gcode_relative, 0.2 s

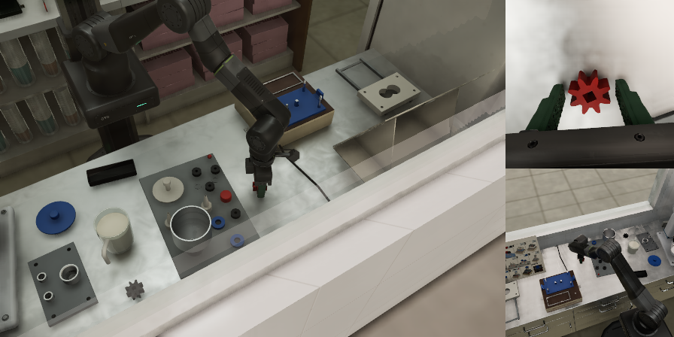R 664 235 18, 0 0 -100, 90 -44 0, 56. Base. Camera 1291 -200 1099, -51 33 -80, 51 86 3

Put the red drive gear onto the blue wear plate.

G91 G1 X-0.3 Y0.4 Z-0.3 A0.0 B0.0 C0.0 S15.9
